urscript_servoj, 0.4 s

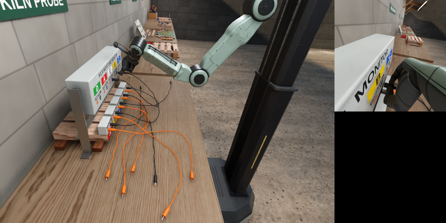R joints -3 29 92 -38 -95 93, 741 -94 218, 47 0 -88, -4 -100 -2, 0, tips 23 41 128, 25 67 131, 8 54 76, -14 51 67. Torso joints 749. Base. Camera 491 939 622, -3 -85 -53, -100 0 6
servoj([-0.0541, 0.4991, 1.6019, -0.6701, -1.6603, 1.6213])
rq_move(255)
set_thumb([0.023, 0.041, 0.128])
set_index([0.025, 0.067, 0.131])
set_middle([0.008, 0.054, 0.076])
set_ring([-0.014, 0.051, 0.067])
set_torso([0.749])
set_base([0.000, 0.000, 0.0000])

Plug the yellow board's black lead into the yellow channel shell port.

servoj([-0.0560, 0.5050, 1.5904, -0.6708, -1.6580, 1.6250])
set_thumb([0.025, 0.054, 0.123])
set_index([0.028, 0.055, 0.123])
set_middle([0.008, 0.053, 0.076])
set_base([0.000, 0.000, 0.0001])
